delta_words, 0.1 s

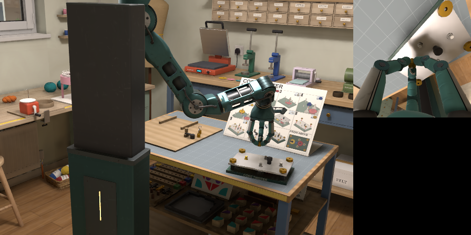R 339 544 1483, 0 100 0, -24 0 -97, 10, tips 0 -12 152, 11 6 152, -13 8 152. Base. Camera 651, 1 29 96, 100 -2 0

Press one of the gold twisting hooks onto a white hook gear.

R right 23 down 17 near 13 cw 1 close 10t500513492i482490488m517490489 B500500500
